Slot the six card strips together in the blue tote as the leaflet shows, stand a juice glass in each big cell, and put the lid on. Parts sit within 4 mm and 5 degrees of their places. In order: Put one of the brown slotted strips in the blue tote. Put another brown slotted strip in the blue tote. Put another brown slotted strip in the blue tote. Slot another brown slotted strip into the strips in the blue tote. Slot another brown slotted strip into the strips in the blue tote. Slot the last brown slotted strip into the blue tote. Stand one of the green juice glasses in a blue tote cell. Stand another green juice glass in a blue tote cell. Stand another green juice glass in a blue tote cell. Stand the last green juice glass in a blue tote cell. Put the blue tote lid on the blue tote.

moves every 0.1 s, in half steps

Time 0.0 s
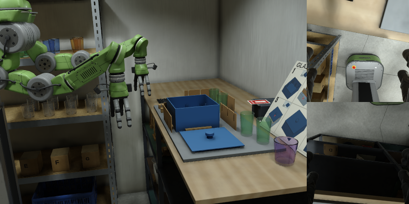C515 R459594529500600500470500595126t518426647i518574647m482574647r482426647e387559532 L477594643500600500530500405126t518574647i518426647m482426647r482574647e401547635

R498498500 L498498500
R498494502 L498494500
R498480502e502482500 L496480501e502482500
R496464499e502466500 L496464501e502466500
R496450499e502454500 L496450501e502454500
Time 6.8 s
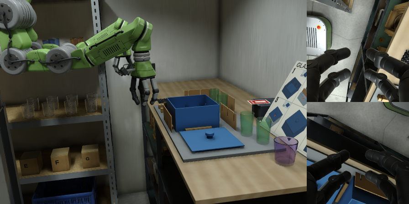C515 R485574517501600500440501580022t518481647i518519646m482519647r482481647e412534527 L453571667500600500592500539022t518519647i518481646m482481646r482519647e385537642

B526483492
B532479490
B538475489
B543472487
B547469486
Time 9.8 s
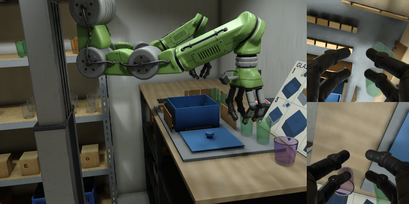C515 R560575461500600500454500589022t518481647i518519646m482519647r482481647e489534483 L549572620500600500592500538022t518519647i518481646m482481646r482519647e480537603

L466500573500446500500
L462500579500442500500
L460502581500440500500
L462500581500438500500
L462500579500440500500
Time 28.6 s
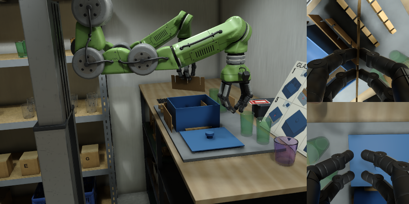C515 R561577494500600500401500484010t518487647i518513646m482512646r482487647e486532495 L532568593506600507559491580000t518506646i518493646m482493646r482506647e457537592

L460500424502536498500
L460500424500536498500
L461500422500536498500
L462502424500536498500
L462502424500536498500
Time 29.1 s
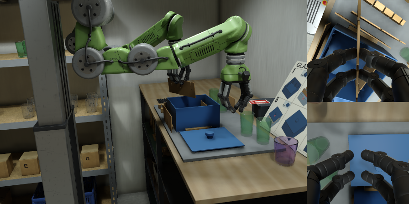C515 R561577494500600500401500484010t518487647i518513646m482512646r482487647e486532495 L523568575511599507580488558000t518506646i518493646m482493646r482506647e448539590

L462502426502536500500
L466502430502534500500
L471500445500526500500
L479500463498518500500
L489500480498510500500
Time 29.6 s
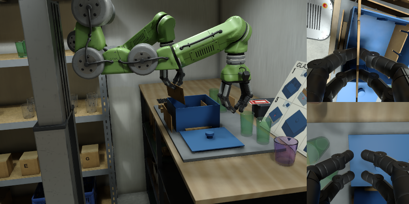C515 R561577494500600500401500484010t518487647i518513646m482512646r482487647e486532495 L514569557513599505593486533000t518506646i518493646m482493646r482506647e445540588

hold
hold
hold
L498498502
hold
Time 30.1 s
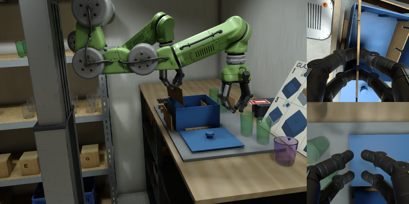C515 R561577494500600500401500484010t518487647i518513646m482512646r482487647e486532495 L514569555513599504594486530000t518506646i518493646m482493646r482506647e445540588

hold
L504500503499500504500
L510500503499500508500t500489494i500516492m500518491r500481490
L508504503t500491496i500513494m500515493r500485492
L502512502498500502500t500493497i500511496m500512495r500487494
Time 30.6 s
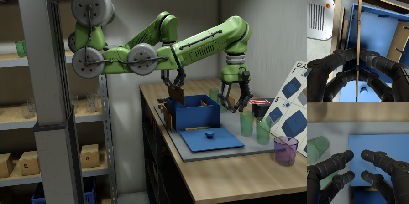C515 R561577494500600500401500484010t518487647i518513646m482512646r482487647e486532495 L515570556510599504595490530000t518507646i518493646m482493646r482506647e448539587

L502516502497502504500t500494497i500509496m500511495r500488494
L502518502497508508500i500508497m500510496r500489495
L504520503497518510500t500495498i500507497m500509496r500490496
L504524503497526510500m500508496r500491496
L502530502499520506500i500506497
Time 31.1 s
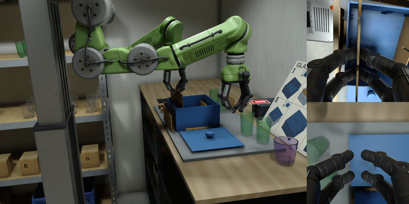C515 R561577494500600500401500484010t518487647i518513646m482512646r482487647e486532495 L516575556503600500598497519000t518507646i518493646m482492647r482507647e450541587

L500532502500510502500t500495498m500508497r500492496
L498530502t500496498
L498528500499500504500m500508497
L500526500497500518500
L504526503493500531500i500506498m500507497
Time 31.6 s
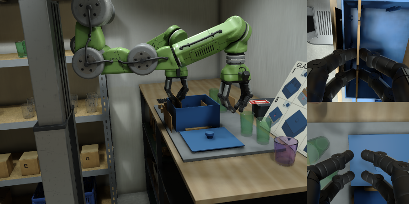C515 R561577494501600500401501484010t518487647i518513646m482512646r482487647e486532495 L516584556496600500599504514000t518507646i518492646m482492647r482507647e452544586

L506524501493500535500
L506524501495500538500r500493497
L504524503495500538500
L502526502493500537500
L500528502493500535500
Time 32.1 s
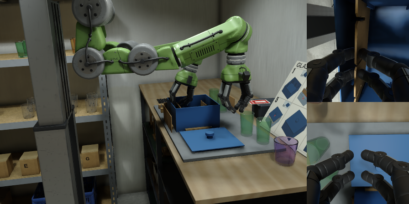C515 R561577494501600500401500484010t518487647i518513646m482512646r482487647e486532495 L518590556461592495591539513000t518507646i518491647m482491647r482507646e468534583

L500528502495500534500
L498524502497500522500
L498518502
hold
L494504501
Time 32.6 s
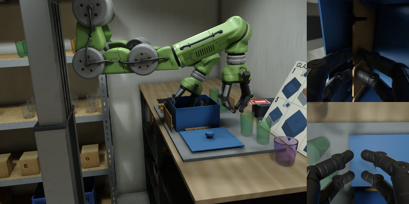C515 R561577494500600500401500484010t518487647i518513646m482512646r482487647e485532495 L518595556446584492583554512000t518506645i518490647m482490648r482507646e477532582

hold
hold
Lt500499500i500507497m500508497r500495499
L496504501i500502499m500503499r500498500
L496504501t500501500i500499500m500499500r500501500
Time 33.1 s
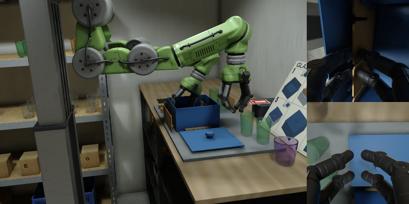C515 R561577494500600500401500484010t518487647i518513646m482512646r482487647e486532495 L518595556447584492583554512001t518506646i518490647m482490648r482506646e477532582

Lt500502500i500499500m500499500r500502500
Lt500503500i500499500m500499500r500503500
Lt500503500i500498499m500498499r500504500
L496498501t500503500i500497500m500497500r500504500
L496492501i500496500m500496500
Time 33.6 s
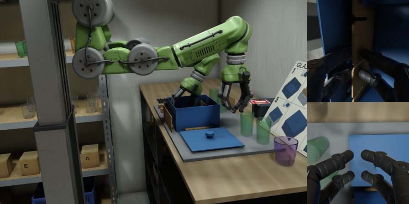C515 R561577494500600500401500484010t518487647i518513646m482512646r482487647e486532495 L518596556446584492583554512006t518510646i518488647m482488647r482510646e477532582

L496484501t500501500i500496500m500496500
L496478501500500498500i500496500
L498474502501500492500m500497500
L500472500503500482500i500497501
L500470502504500474500i500500501m500499500
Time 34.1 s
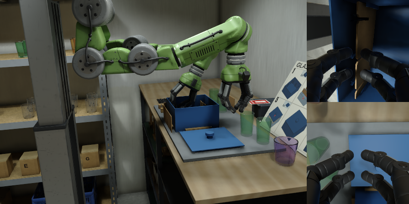C515 R561577494500600500401500484010t518487647i518513646m482512646r482487647e485532495 L518590556452588493587548513011t518511646i518484647m482484647r482512646e474529582

L500468502504500470500t500501501i500502500m500502500
L500466502505500468500t500502501r500501501
L500464502507500467500i500503499m500503500
L500464500507500465500m500502499
L500466500505500464500t500503500i500499499m500499499r500503500
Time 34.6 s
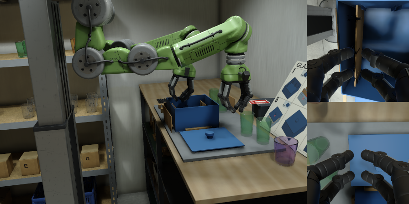C515 R561577494500600500401500484010t518487647i518513646m482512646r482487647e486532495 L519582557478598497596522514011t518512646i518486647m482486647r482513647e460534585

L501468508504492470500
L504474517505484477500t500501500i500499500m500499500r500501500
L505486523504474488500
L506498527500468500500i500501500
L508502531497464504500i500501500m500501500
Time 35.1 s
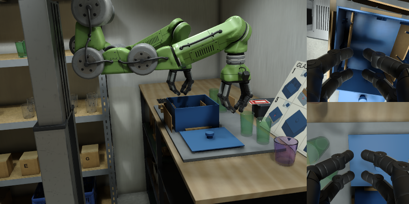C515 R561577494500600500401500484010t518487647i518513646m482512646r482487647e486532495 L521577561498600499595502532013t518514646i518485647m482485646r482514647e454538587

L508502531499464504500
L508500531499464504500
L506500531497464504500
L506500531497464504500
L506502531498464502500
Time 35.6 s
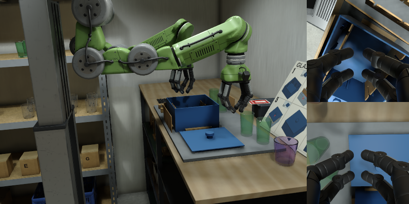C515 R561577494500600500401500484010t518487647i518513646m482512646r482487647e486532495 L524577569496600496579506561012t518514646i518486646m482486646r482514647e455539589

L508502531498464502500
L508502531497464504500
L506502531497464504500
L506500531498464502500
L506500531498464502500
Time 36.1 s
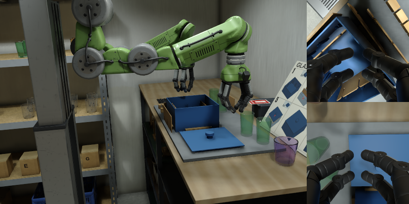C515 R561577494500600500401500484010t518487647i518513646m482512646r482487647e486532495 L526578577495600492556509582012t518514646i518486646m482486646r482514647e457541591

L506502531498464502500
L506502531496464501500
L506500531496464499500
L506500531496464499500
L506502531498464502500
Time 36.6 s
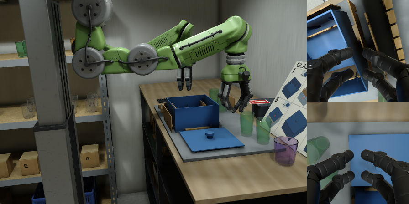C515 R561577494500600500401500484010t518487647i518513646m482512646r482487647e486532495 L529578586498599487522513597012t518514646i518486646m482486646r482514647e458543593

L506500531498464502500e501498508
L506500531496466499500e499498508
L506504529496466499500e499504508
Re502500500 L504508527496468499500e501512508
L501522518498478500500
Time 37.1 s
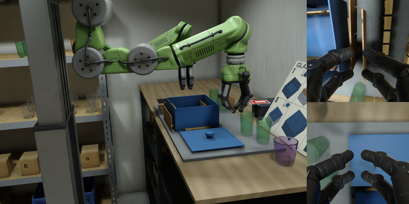C515 R561577494501600500401501484010t518487647i518513646m482512646r482487647e486532495 L531579593502599483490517598012t518514646i518486646m482486646r482514647e458544596

L499534508e492516501
L500524502500498498500
hold
hold
hold
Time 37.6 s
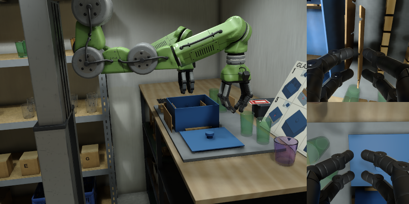C515 R561577494500600500401500484010t518487647i518513646m482512646r482487647e485532495 L531584594503598483486517598012t518514646i518486646m482486646r482514647e457546596

L500512500
L502526498502500500500
L500532500
L498532500
L498528500
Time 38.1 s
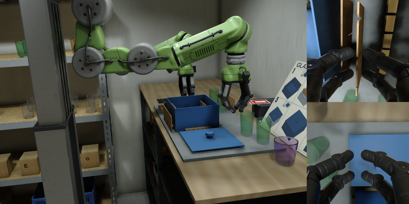C515 R561577494500600500401500484010t518487647i518513646m482512646r482487647e486532495 L532590594502599484486516598012t518514646i518486646m482486646r482514647e456550596

L498522500
L495514505
L494504511
L496500512
hold
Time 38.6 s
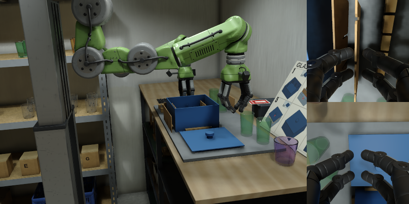C515 R561577494500600500401500484010t518487647i518513646m482512646r482487647e485532495 L532594596503599484486516598012t518514646i518486646m482486646r482514647e456551596

L498502500
L498506498
L498508498
L498506500
L498504500
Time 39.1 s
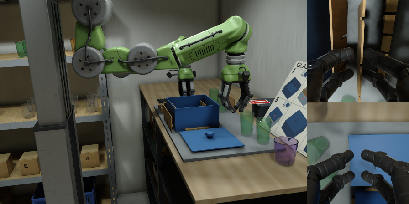C515 R561577494500600500401500484010t518487647i518513646m482512646r482487647e485532495 L532596596503599484486516598012t518514646i518486646m482486646r482514647e456552596

hold
hold
Lt500498500i500503500m500502500r500497500
Lt500495500i500505500m500504500r500494500
Lm500505500
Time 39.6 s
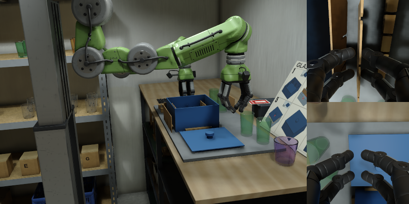C515 R561577494500600500401500484010t518487647i518513646m482512646r482487647e485532495 L532596596503599484486516598006t518511646i518489647m482488646r482511647e456552596

Lt500495500i500505500m500505500r500494500
Lt500495500i500505500m500505500r500494500
Lt500495500i500505500m500505500
Lt500497499i500505498m500505498r500494497
Lt500492495i500514493m500514493r500486492
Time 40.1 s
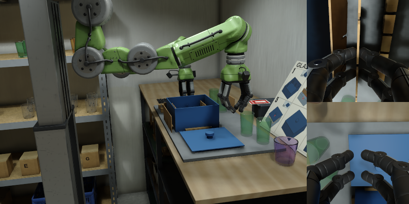C515 R561577494500600500401500484010t518487647i518513646m482512646r482487647e485532495 L532596596503599484486516598000t518507647i518492648m482491647r482507648e456552596

Lt500487492i500522488m500521488r500478488
Lt500485492i500522487m500522487r500477487
hold
Li500521488m500521488
Lm500521489
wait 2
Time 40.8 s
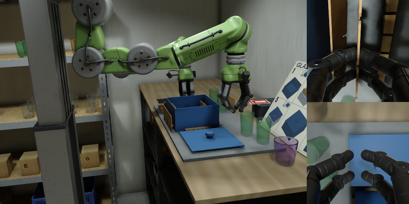C515 R561577494500600500401500484010t518487647i518513646m482512646r482487647e485532495 L532596596503599484486516598000t518507646i518493646m482493646r482506646e456552596

L498476502
L498450500
L498424498506500501500
L497410495512502502500
L498408486518512503500
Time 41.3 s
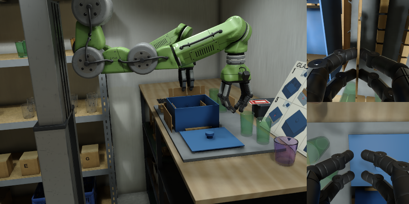C515 R561577494500600500401500484010t518487647i518513646m482512646r482487647e485532495 L532582596503599488487512598000t518507646i518493646m482493646r482506646e457544596

L497418475520522501500
L498438469515528496500
L497458467509532491500
L497478467505536493500
L497490467503538496500
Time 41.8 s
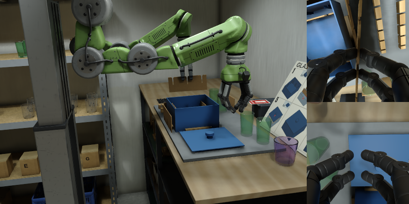C515 R561577494500600500401500484010t518487647i518513646m482512646r482487647e486532495 L531567587506600499517500599000t518507646i518493646m482493646r482506646e457536592

L499498467502538498500
L501502468502536500500
L499502465502536502500
L499502465500536502500
L499502465500536502500
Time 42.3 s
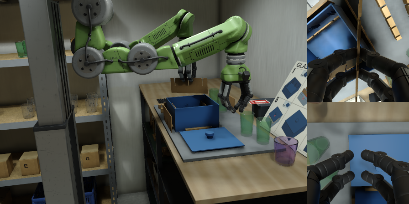C515 R561577494500600500401500484010t518487647i518513646m482512646r482487647e486532495 L532568578505600499549499587000t518507646i518493646m482493646r482506646e458535590

L497504465501538504500
L499502467501538504500
L499502467501536504500
L499502465500536502500
L499502467500538502500
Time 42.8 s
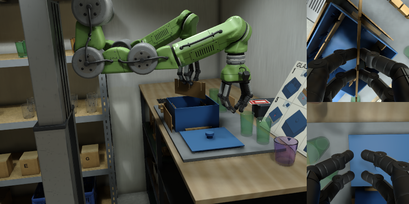C515 R561577494500600500401500484010t518487647i518513646m482512646r482487647e485532495 L532569569501600500576500565000t518507646i518493646m482493646r482506646e461533587

Re502498500 L499500467500538500500e512504488
L497500467500536500500e512506488
L497500467500536500500
L496500469500534500500
L497500475498526500500
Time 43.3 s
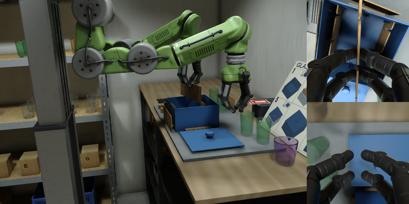C515 R561577494500600500401500484010t518487647i518513646m482512646r482487647e485531495 L532569560500600500593500537000t518507646i518493646m482493646r482506646e463533584

L498498484498518500500
L499498492500510498500
hold
hold
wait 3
L495498503
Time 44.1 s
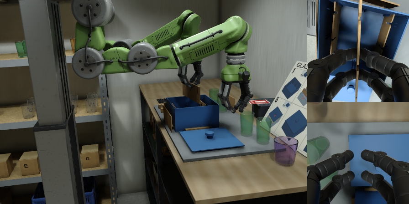C515 R561577494500600500401500484010t518487647i518513646m482512646r482487647e485531495 L532569558501600500595499531000t518507646i518493646m482493646r482506646e463533583

hold
hold
L498500502
hold
hold
L500506500
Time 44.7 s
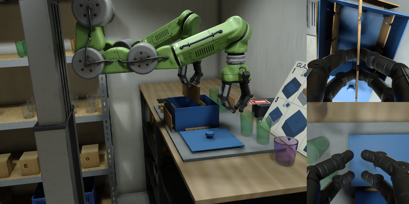C515 R561577494500600500401500484010t518487647i518513646m482512646r482487647e485531495 L532569559501600500595499531000t518507646i518493646m482493646r482506646e463533583

L500514500
L498518500498502498500
L498518500498506498500
L498522502500518500500
L498524502500526500500
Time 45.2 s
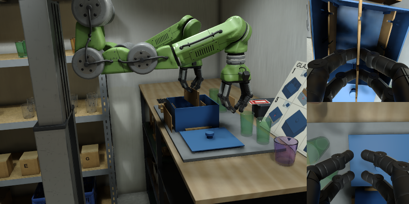C515 R561577494500600500401500484010t518487647i518513646m482512646r482487647e485531495 L532575558501600500598499522000t518507646i518493646m482493646r482506646e463537584

Re506508501 L498528502500520500500e500506502
L498532502500510500500
L496538501
L498542500
L498544500
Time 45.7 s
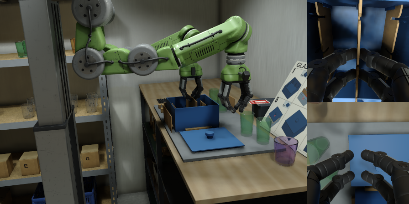C515 R561577494500600500401500484010t518487647i518513646m482512646r482487647e486533495 L532585558501600499599499515000t518507646i518493646m482493646r482506646e462542584

L498544502
L498542502
L498534502
L498526502
L498518500
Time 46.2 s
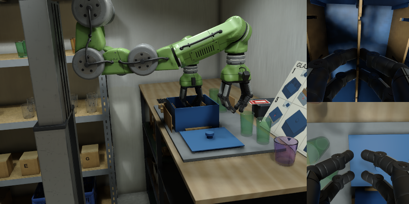C515 R561577494500600500401500484010t518487647i518513646m482512646r482487647e486532495 L532594558501600499599499515000t518507646i518493646m482493646r482506646e461547584

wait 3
L498502502t500493497i500511495m500511495r500488495
Lt500500501i500501500m500501500r500499500
Lt500501500i500499500m500499500r500501500
Lt500502500i500499500m500499500r500502500
Lt500502499i500498499m500498499r500502499
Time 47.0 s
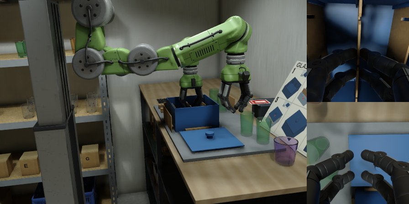C515 R561577494500600500401500484010t518487647i518513646m482512646r482487647e486533495 L532595558501600499599499515002t518509646i518491646m482491646r482509647e461548584

Lt500502500i500498500m500498500r500502500
L498496502t500505500i500494500m500494500r500507500
L498492502r500506500
L496484499
L496476499
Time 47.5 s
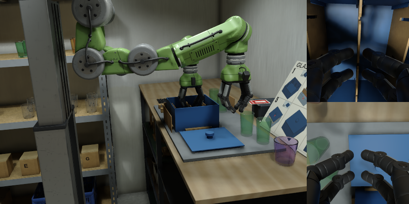C515 R561577494500600500401500484010t518487647i518513646m482512646r482487647e486532495 L532593558501600499599499515012t518514646i518486646m482485646r482515647e460548584

Re502498500 L498458502t500501500e508488497
L498442502t500502500i500498500m500498500r500502500
L497428506499492504500
L496426512501484508500t500501500i500499500m500499500r500499500
L495452518498476512500t500495499i500506498m500506498r500493498
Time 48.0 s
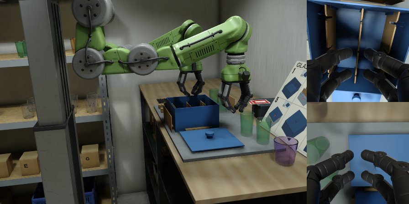C515 R561577494500600500401500484010t518487647i518513646m482512646r482487647e486532495 L532579559499600499598501521016t518516646i518484646m482484646r482516647e463539584

L495484521496470516500t500498500i500502500m500502500r500498500
L495500523496466516500t500497499i500505499m500505499r500495499
L492502525494466513500t500492497i500512496m500512496r500488496
L492502527494466513500t500501501i500499501m500499501r500502501
L492502525492466513500
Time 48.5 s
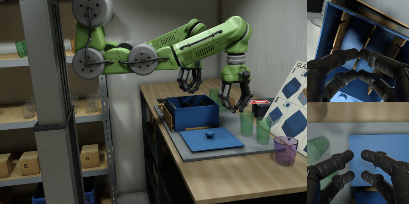C515 R561577494500600500401500484010t518487647i518513646m482512646r482487647e486532495 L530577566486599491584517551003t518510645i518492645m482491645r482509645e466535587

L492500525492466513500t500505502r500507502
L492500525490466513500
L492502525490466511500
L492502527490466511500
L490502527488466510500
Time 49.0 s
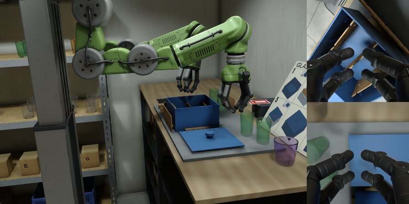C515 R561577494500600500401500484010t518487647i518513646m482512646r482487647e486532495 L529577572480595476561531573011t518514647i518487647m482486647r482514646e466533591

L490502525487466508500
L490502525487466508500
L490502527487466508500
L490502527487466506500
L490504525487466506500
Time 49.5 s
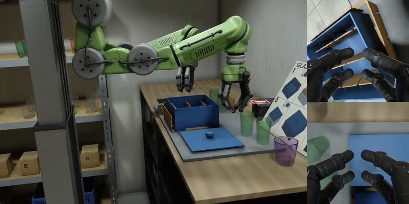C515 R561577494500600500401500484010t518487647i518513646m482512646r482487647e486532495 L527578579484590459533544583011t518514647i518487647m482486647r482514646e462536596

L490502525487466506500
L488502525485466504500
L488502525486466502500
L488504525486466502500
L489504523486468502500e473522506
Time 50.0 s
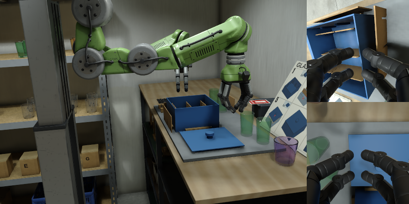C515 R561577494500600500401500484010t518487647i518513646m482512646r482487647e486532495 L525579584496584445507555583011t518514647i518487647m482486647r482514646e456545599

L489504521486470500500
L492516515490478499500
L495528509494486499500
L497520504
hold
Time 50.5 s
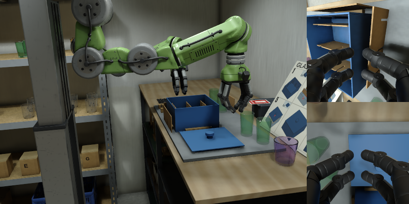C515 R561577494500600500401500484010t518487647i518513646m482512646r482487647e486532495 L524583588506579439493561579011t518514647i518487647m482486647r482514646e450551599

hold
hold
hold
hold
L500516500
L502532498
